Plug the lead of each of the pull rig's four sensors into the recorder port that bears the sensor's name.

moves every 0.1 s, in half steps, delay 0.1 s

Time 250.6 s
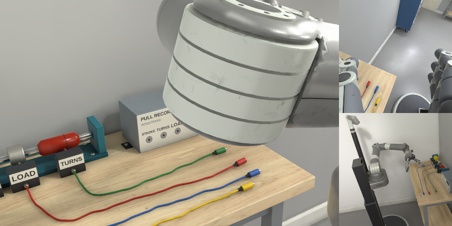C524 R556556464561551560575488435152t500408676i530590678m500590678r470590678e513522323

hold
Ri500503499r500503499
Ri500513494r500513494
Ri500520490r500520490
Ri500527483r500527483
Ri500521485r500521485
Ri500513490r500513490
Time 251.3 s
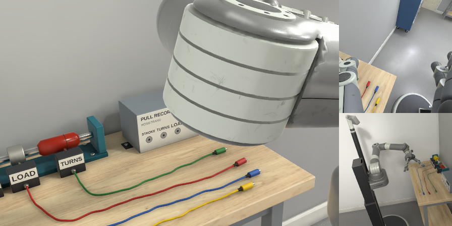C524 R556556464561551560575488435152t500407676i530620661m500590678r470620661e513522323

Ri500507494r500507494
hold
Rt500501500m500499500
R498504504499500503500t500509500m500491500
R494508510498500508500t500512500m500488500
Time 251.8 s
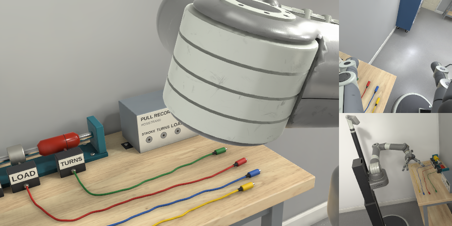C524 R556556464561552560575488435152t500410676i530625657m500587679r470625657e513522323

R486516520499500517500t500511499m500489499
R481528530496502525500t500509499m500490499
R473538541493504535500t500507500m500489500
R466546553491502545500t500507500m500488500
R462554557490504550500t500507500m500488500
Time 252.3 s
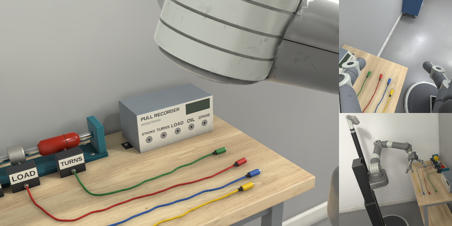C524 R549565473546569556574505433119t500425676i530625657m500567678r470625657e512508336

R459556561488506551500t500507500m500488500
R458558562487506552500t500508500m500488500
R459558564488506554500t500508499m500488500e542406619
R461556560487506552500t500509500m500488497e552416623
R462552557486506550500t500509500m500488491e547442623
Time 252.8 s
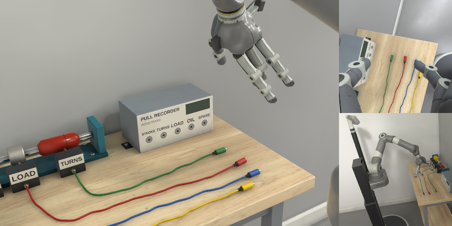C524 R536583491507590542558531425086t500437676i530625657m500546676r470625657e519487367

R463546552487506545500t500510500m500487484e536470609
R470540543487506538500t500510500m500488486e531482596
R477530532490504529500t500510500m500489492e528490574
R485520523493502520500t500511494m500490497
R493512511497500511500t500512489m500489499
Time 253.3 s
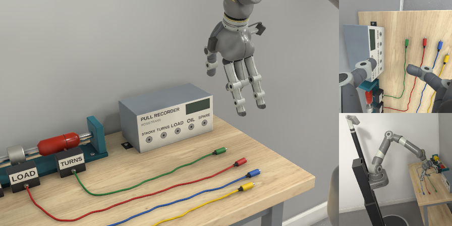C524 R529592501485593534545537419055t500451675i530625657m500529661r470625657e526483389

Rt500511485m500493500
Rt500513487m500495500
Rt500510492m500495500
R500502500t500507497
Rt500505500
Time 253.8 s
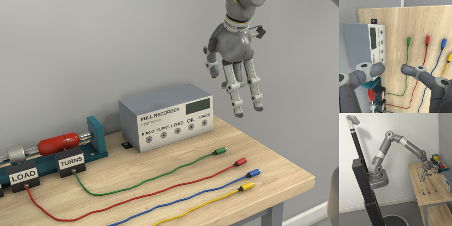C524 R529593501483593534545538419026t500469658i530625657m500519660r470625657e527483391

Rt500505500
Rt500507500
Rt500506500
Rt500505500
Rt500505500
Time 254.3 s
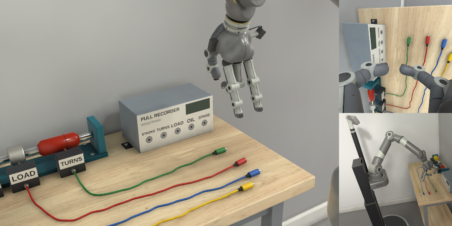C524 R529593501483593534545538419019t500476658i530625657m500518660r470625657e527483391

R500508500t500501499i500498501m500497499r500498501e501508502
R500522500t500501500i500500501m500500499r500500501e501522502
R500536500t500502500m500501500e501536502
R500546500e499544503
R500552500e499546505
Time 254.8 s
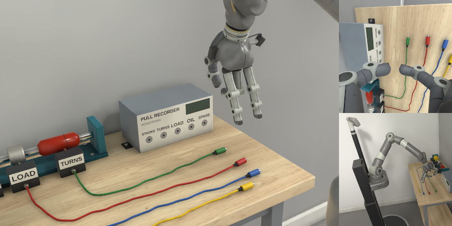C524 R529600501483593534545538419016t500479658i530624657m500518660r470624657e527490391

R500546500e499544503
R502544499e499544503
R502542499e501542502
R500542500e501542502
R500538500e500542500
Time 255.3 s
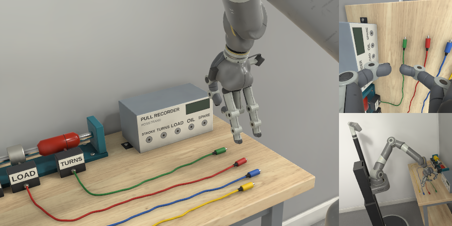C524 R529613501483593534545538419015t500480658i530624657m500518660r470624657e527502392

R500538500e500542500
R500540500e501542502
R500542500e501542502
R500536500e502540499
R500524500e502534496
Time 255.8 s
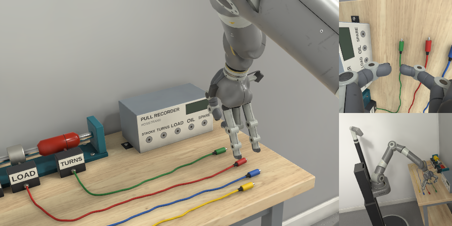C524 R529624501483593534545538419015t500480658i530624657m500518660r470624657e527513391

R500510500e501518497
hold
hold
hold
hold
R497506502495500499500
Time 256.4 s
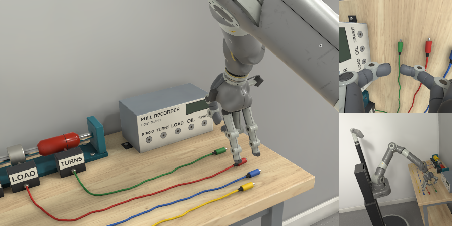C524 R529625501483593534545538419015t500480658i530624657m500518660r470624657e527515391

R494516506488500495500
R488530512478500490500
R484538516470500485500
R483544519468500484500
R486542515469500486500
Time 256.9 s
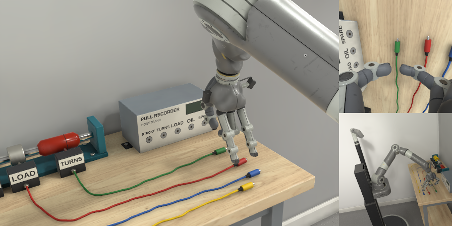C524 R526632503492598516548518414015t500480658i530624657m500518660r470624657e522528403

R490532511475500489500
R493520509484500493500
hold
R500502500
R500500500
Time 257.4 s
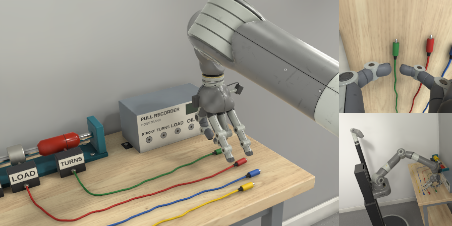C524 R524638505500600500548500412015t500480658i530624657m500518660r470624657e522536412

R500500500500500500500
hold
R500502500
R500512500
R500522500
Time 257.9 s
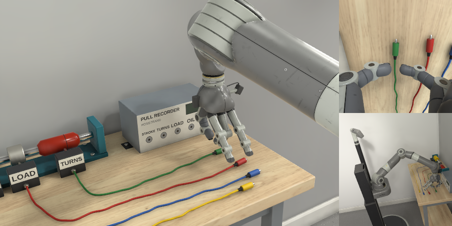C524 R524639505500600500548500412015t500480658i530624657m500518660r470624657e522537413

R500534500
R500540500
R500538500
R500530500
R500522500
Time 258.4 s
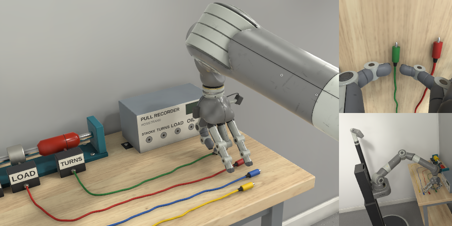C524 R524649505500600500548500412015t500480658i530624657m500518660r470624657e520541414

R500516500
R500508500
hold
Rt500504500m500496500
Rm500495500
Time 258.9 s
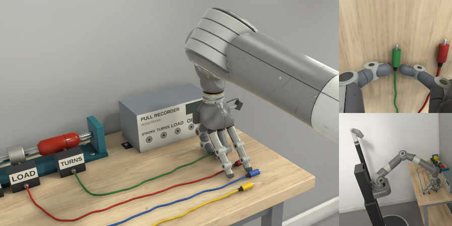C524 R524651505500600500548500412012t500482658i530624657m500516660r470624657e520542415

Rt500504500
Rt500504500m500495500
Rm500495500
Rt500502499m500495498
Rt500509494i500495504m500484490r500495504
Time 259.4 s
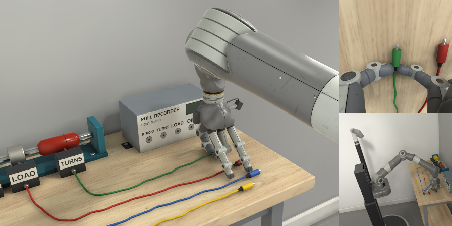C524 R524651505500600500548500412004t500485658i530624657m500512660r470624657e520542415

Rt500516488i500493506m500473480r500493506
R500502500t500520487i500492506m500469477r500492506
Ri500492506r500492506
Ri500492506r500492506
Rt500520487i500492506r500492506
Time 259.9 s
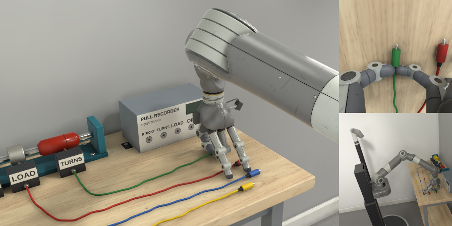C524 R524651505500600499548499412000t500487656i530618662m500509658r470617663e520543415

R498502501503500501500i500492506r500492505
Ri500492505m500470478r500492505
Ri500492505r500492505
R499496503i500492505r500492505
R499486503504498502500
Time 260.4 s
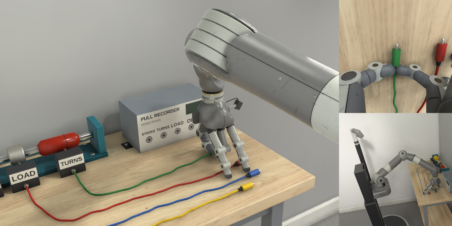C524 R524650505501600499548498412000t500487656i530611667m500510659r470611667e520543415

R500472500506494503500i500492505m500469477r500492505
R499458498508490505500i500492505r500493504
R492454498511480507500i500492504r500494504
R485458497516470507500t500519488i500493504m500471478r500494503
R477464493523460507500t500517489i500494503m500473481r500495503
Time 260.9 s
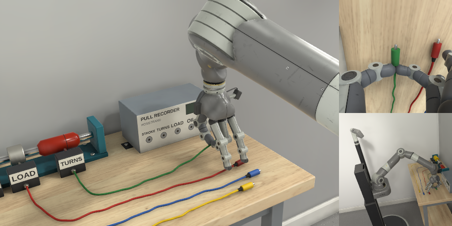C524 R521639505494599509564511424000t500488657i530600673m500509659r470600673e522532409

R472470491527452507500t500515491i500497502m500476484
R472472491529450506500t500513492i500501500m500479486r500500501
R471474494531450505500t500512493i500504498m500480488r500503499
R468478493531450501500t500513492i500505497m500480487r500504498
R470482492527450495500i500504498m500479486r500504498
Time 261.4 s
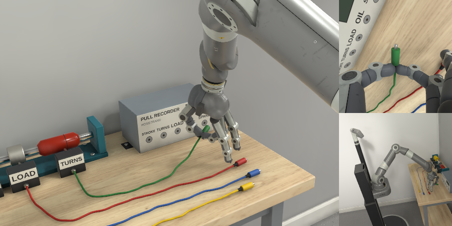C524 R514633503482594529588528463000t500487658i530601673m500509660r470601673e529516399

R465494493521450488500t500514491i500503499m500478485e511482487
R465506495512448481500e495504496
R460516496506446478500t500515491m500477485
R461520497502448476500i500499500m500476484r500499500
R464520498500450477500t500516490m500475483
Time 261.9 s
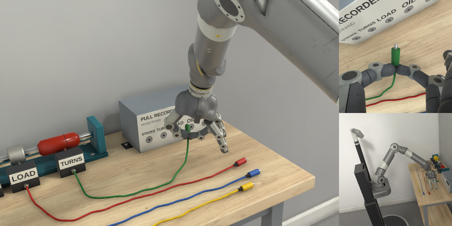C524 R503635502484594529598511519000t500488658i530603672m500509660r470603672e529517399

R466524501499454479500i500498501m500474482r500498501
R473528509500462484500t500517489m500474481
R481528516498474489500m500473481r500498501
R486522515500484496500t500517488i500498501m500472480
R493516511501492497500t500518487m500472479r500498501
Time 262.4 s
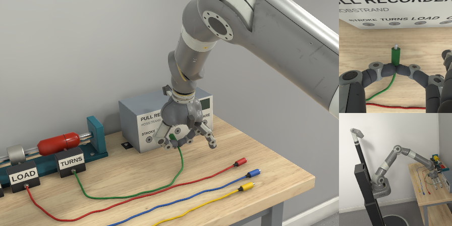C524 R497642505487596525589500545000t500488658i530601673m500509660r470601673e525524405

R498508504500496500500i500498501m500471478
Ri500498501m500472479r500498501
R501498502t500516489i500499500m500475482r500499500
Rt500514491i500501499m500478485r500501499
R498500501499500498500t500513491i500503498m500479486r500504498
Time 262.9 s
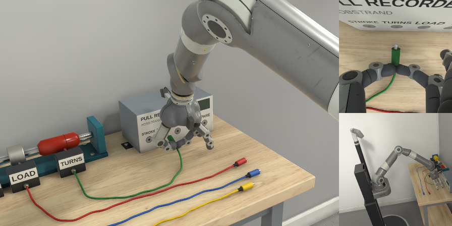C524 R496643505487596524589500546000t500488658i530600673m500509660r470600673e525525406

R497500506494500497500i500504498r500504498
R494500513486500492500t500514491m500478485r500503499
R492502521478500487500
R486504524473500486500t500515490m500476484
R488504523478500490500m500476483
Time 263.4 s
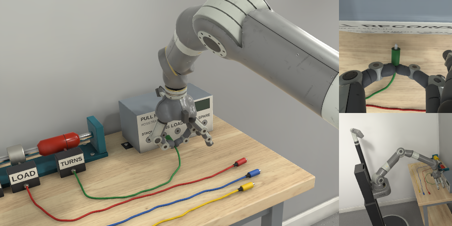C524 R494643509497600507589499546000t500488658i530603672m500509661r470604672e524536415

R492502518487500494500t500516490m500475483r500499500
R494498513t500516489i500499501m500475482
R494496513t500517489m500474482r500499501
R495492512i500498501m500473481r500499501
R495486512t500517488i500498501m500473480r500498501
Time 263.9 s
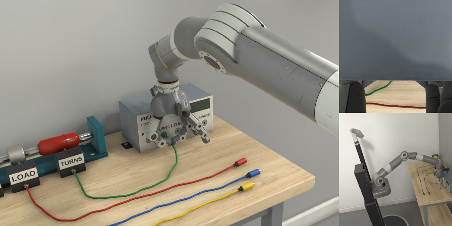C524 R493643512499600503589500546000t500488659i530602673m500509661r470603673e525543421

R493488516t500518487i500498501m500472479
R492490518t500519487m500471478r500498501
R492492521
R492494518t500520486i500498501m500470477r500498501
Rm500469476r500498501
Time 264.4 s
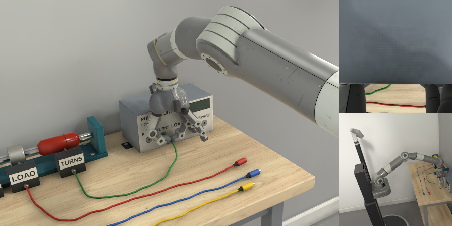C524 R492642513499600502589500546000t500488659i530601673m500510661r470600674e525544423

hold
Rt500521484i500498501m500468474r500498501
hold
Rt500522484i500497501m500466473r500498501
R494496513
R497496506t500522483i500498501m500466472r500497501
R499496503
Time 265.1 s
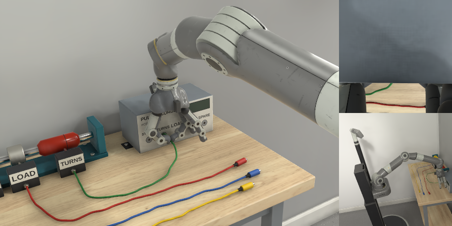C524 R492642513499600503589500546000t500488659i530596675m500510661r470596675e525543423

R502496499
R501496497500500500500
hold
R502498499
hold
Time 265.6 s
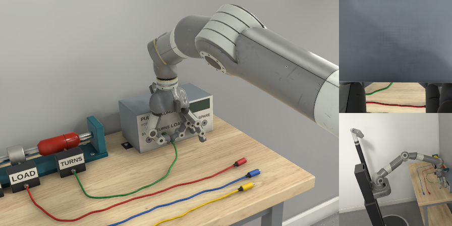C524 R492642513499600503589500546000t500488659i530596676m500510661r470595676e525543423

Ri500499500
Rt500516488i500507497m500475481r500508497
Rt500502495i500517491m500493492r500520489
Rt500493498i500522487m500507498r500522487
Rt500492499i500518488m500509499r500516489
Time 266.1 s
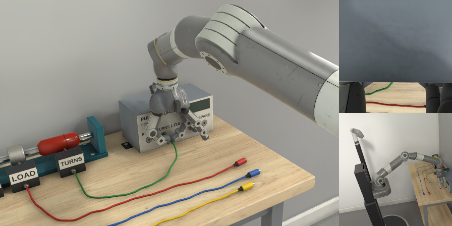C524 R492641513499600503589500546004t500485657i530614665m500512659r470616665e525543423

Rt500492500i500513490m500510501r500512490
Rt500496501i500508493m500505501r500505495
Ri500504496m500501500r500503497
Rm500499500r500503497
Ri500503497r500503497
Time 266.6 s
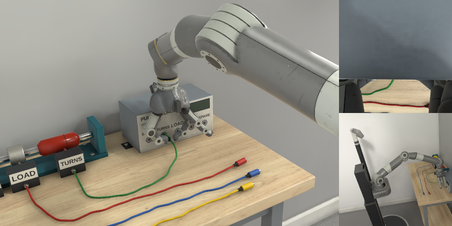C524 R492641513499600503589500546016t500479658i530621660m500519660r470617664e525543422

Ri500503497
Rr500505496
Rt500501500r500506495
R500498500r500506495
R502492496i500503497r500505496
R505484492503496501500r500505496
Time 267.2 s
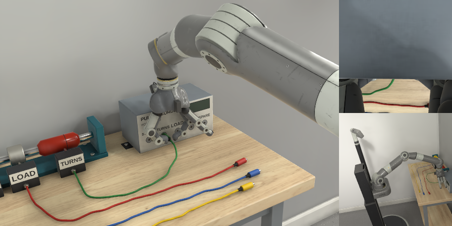C524 R493641513499600503589500546015t500480658i530620661m500518660r470620661e525542422

R512472486506492503500r500504496
R522464478509488504500i500503497
R537468471516478507500r500503497
R549478469521470508500i500503497r500503497
R559484465526464508500i500503497
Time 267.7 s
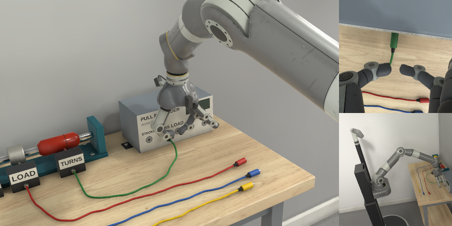C524 R500633507492599515580498561015t500480658i530618663m500518660r470621660e529523410

R563488465530462508500i500503497
R565490464530460503500r500503497
R566492466526456494500i500505496
R559494470519452484500i500506495r500503497
R550498475508452474500i500506495r500503497
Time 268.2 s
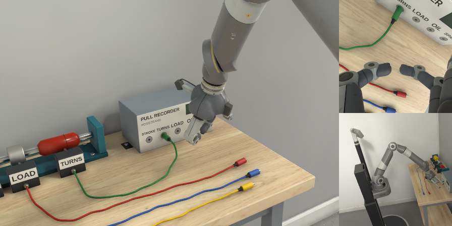C524 R517630498482593533548479585015t500480658i530618663m500518660r470619662e548502402

R542502480500452468500i500505496r500503497e496496489
R536504483495450464500i500505496r500506494
R536502483493448465500i500504496
R538502482491448466500
R540502481490450467500i500503497
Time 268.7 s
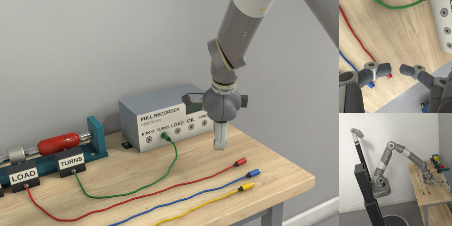C524 R528631492498597525494475597015t500480658i530621660m500518660r470618662e548502401

R535504481487450466500i500505496
R532506483486450469500
R528510488484450472500i500502498
R518514492484458477500
R507514496488472484500
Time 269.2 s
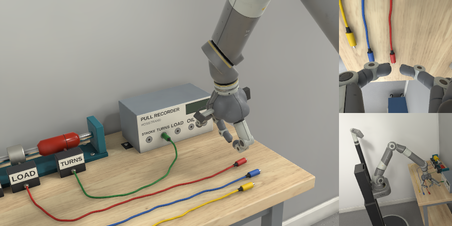C524 R537634488516598514444497583015t500480658i530624657m500518660r470619662e547504404

R502510499494484490500
hold
hold
hold
R498514501495500508500
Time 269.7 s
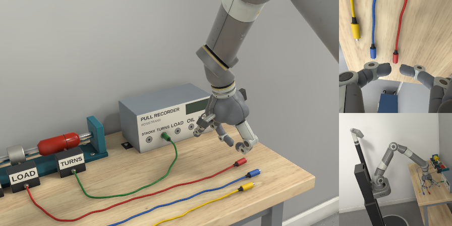C524 R537635488519597514440500580015t500480658i530624657m500518660r470619662e545505405

R501530502489500516500
R505544504484500524500
R504552502483500526500
R503550501488500519500
R500542500493500509500
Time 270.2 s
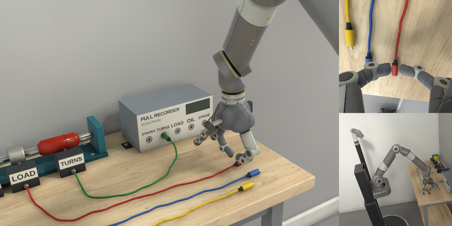C524 R537646488502600501440500580015t500480658i530624657m500518660r470619662e553508418

R500530500498500504500
R500522500
hold
Rr500506495
Rt500505500m500495500
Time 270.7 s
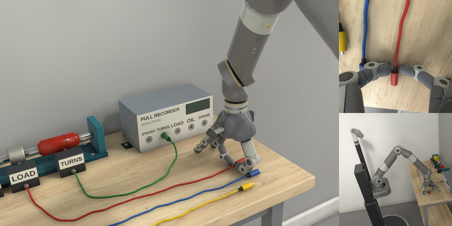C524 R537651488500600500440500580014t500480658i530624657m500518660r470621660e553511421

hold
Rm500495500
Rt500503500m500495500
Rt500498500m500499500
Rt500506496i500497503m500489493r500498502
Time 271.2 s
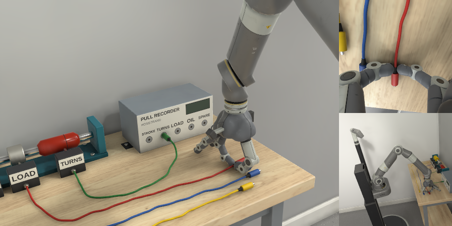C524 R537651488500600500440500580005t500484658i530624657m500513660r470625657e553511421

Rt500514491i500493506m500478484r500494505
Rt500520487i500493506m500470477r500491508
Ri500492506m500471479r500492506
R501502497i500492506r500492506
Rt500519488i500492506r500492506
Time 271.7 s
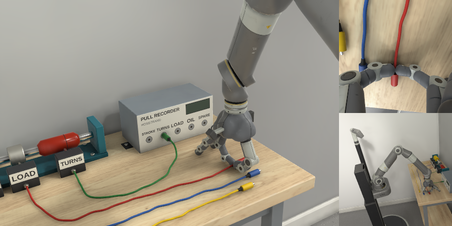C524 R537651488499600501440499580000t500487656i530617663m500509658r470617663e553510421

Ri500492506m500471479r500492506
hold
R502500499i500492506m500470479r500492506
R502492499
R502480499497496499500t500519487i500492505m500470478r500492505
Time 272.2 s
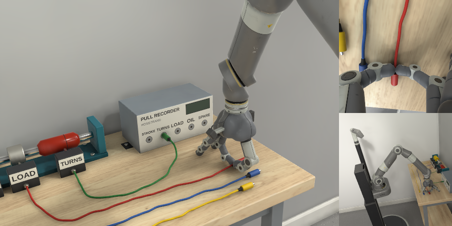C524 R537649488499600501439498580000t500487657i530611668m500509659r470611668e554510420

R500464500500492500500
R495454503505486501500t500519488i500496502m500471478r500496502
R486454508512478505500i500494503m500470477r500494503
R479462515517466506500t500520487i500493504r500494503
R471470522525456506500t500520486i500493503m500469476r500494503
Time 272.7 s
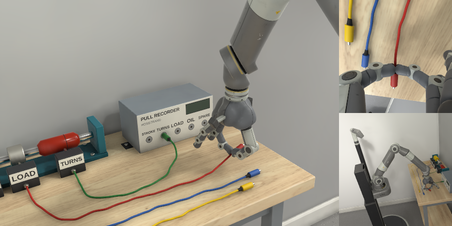C524 R534639490495599509426490567000t500488657i530602673m500509660r470602673e559503415

R466472525529452506500i500495502r500494503
R463472524533450504500t500520486i500496502m500468475r500495502
R464474526532450502500i500497501r500496502
R464480526527452498500
R463490529517452493500
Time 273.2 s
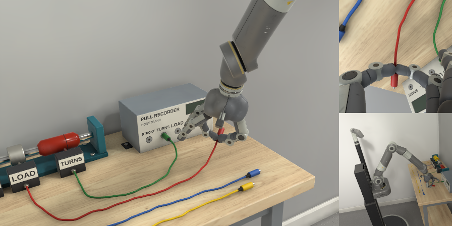C524 R523632498482593531404476516000t500488657i530595676m500509660r470595676e566498412

R458504532503450485500e489524532
R458514534493448481500e479540547
R458518534487448482500e481550558
R460520535485450483500
R462522534485452486500
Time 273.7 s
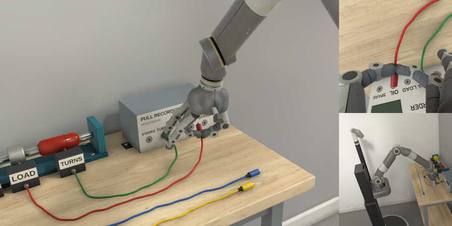C524 R512636507486598515405492469000t500488658i530595676m500509660r470595676e561509425

R465526532487458489500
R474528531490468494500
R484526524494480497500
R490520515496488498500
R493512509
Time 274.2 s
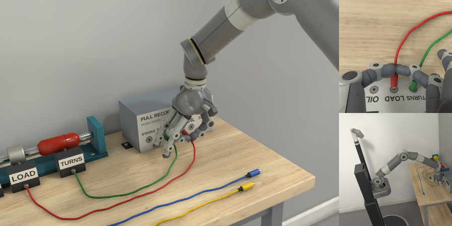C524 R506643514490599504415493448000t500488658i530595676m500509660r470595676e558524437

R498504504500498500500
hold
R500498500501500502500
hold
hold
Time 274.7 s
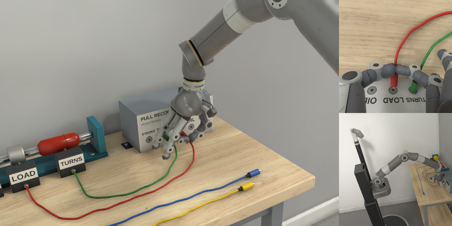C524 R506643514489599504415493448000t500488658i530595676m500509660r470595676e558525438

hold
hold
R498502504497500499500
R496506509495500496500
R492508514495500496500
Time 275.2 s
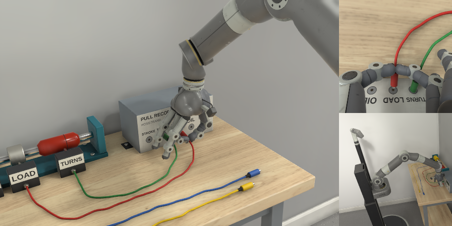C524 R506643515490600502415493448000t500488658i530595676m500509660r470595676e557527439

R490508515495500496500
R493502516
R494500513
R494494510
R496490509
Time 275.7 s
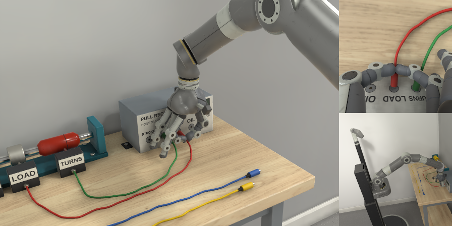C524 R504644518492600500415493449000t500488658i530595676m500510660r470595676e555533442

R494486510500498500500
R494482513
R493484516
R491486519t500522484m500467473
R491492519
